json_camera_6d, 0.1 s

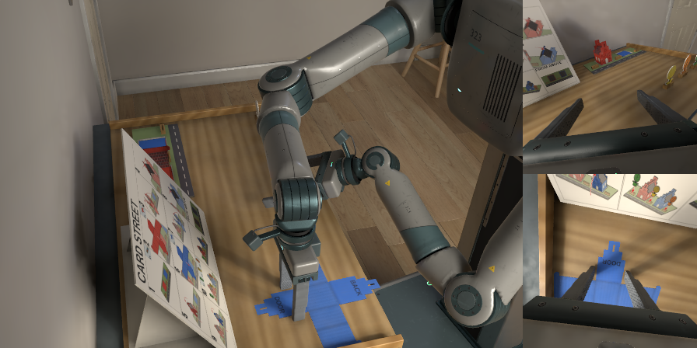R 61 247 1120, 0 79 62, -27 -59 76, 70. L 37 25 1362, -87 18 46, 28 -59 76, 128. Base. Camera 908, 0 -79 -62
{"right": {"position": [0.061, 0.247, 1.120], "rotation": [-0.964, 0.163, -0.210, -0.266, -0.594, 0.759], "gripper": 0.070}, "left": {"position": [0.037, 0.025, 1.362], "rotation": [-0.405, -0.787, -0.464, 0.281, -0.591, 0.756], "gripper": 0.128}, "base": [0.000, 0.000, 0.000]}

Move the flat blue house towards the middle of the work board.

{"right": {"position": [0.061, 0.249, 1.123], "rotation": [-0.964, 0.163, -0.210, -0.266, -0.596, 0.758], "gripper": 0.065}, "left": {"position": [0.036, 0.025, 1.361], "rotation": [-0.405, -0.788, -0.465, 0.281, -0.591, 0.756], "gripper": 0.128}, "base": [0.000, 0.000, 0.000]}
